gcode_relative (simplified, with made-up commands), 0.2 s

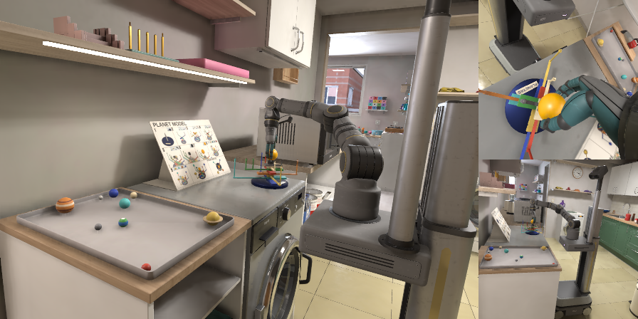R 455 -282 146, 7 -37 -92, -16 91 -38, 52, tips 13 6 105, 18 71 105, 4 71 105. Base. Camera -15 919 348, 46 -87 -18, -88 -47 5

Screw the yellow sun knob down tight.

G91 G1 X-0.1 Y-0.5 Z-0.1 A0.1 B-0.2 C12.6 S44.7
M100 (thumb) 0.1 2.8 0.0
M100 (index) 0.0 -3.9 0.0
M100 (middle) 0.0 -3.9 0.0
